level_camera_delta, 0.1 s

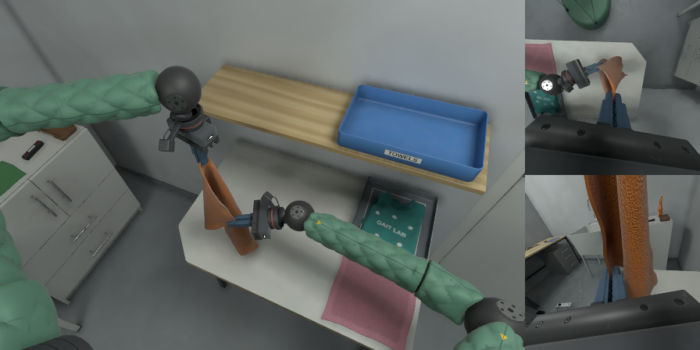R -152 843 470, -98 21 6, 6 1 100, 3. L -190 587 507, 0 100 0, -80 0 60, 3. Base. Camera 1072, -5 79 61, 100 7 0

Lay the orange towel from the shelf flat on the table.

R500500500500500500497 L500500500500500500497 B500500500
